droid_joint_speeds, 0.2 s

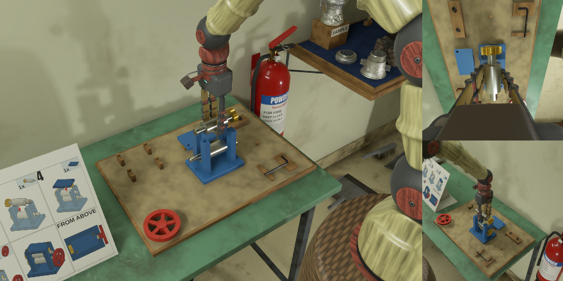R joints 6 17 31 90 0 41 94, 603 -59 176, 0 -1 -100, -99 17 0, 38. Torso joints 295. Base. Camera -43 548 880, 56 -51 -65, -69 -73 -2

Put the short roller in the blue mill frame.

[0.00, 0.04, 0.02, -0.01, 0.00, -0.05, 0.00, 0.99, 0.000, 0.000, 0.000, 0.00]
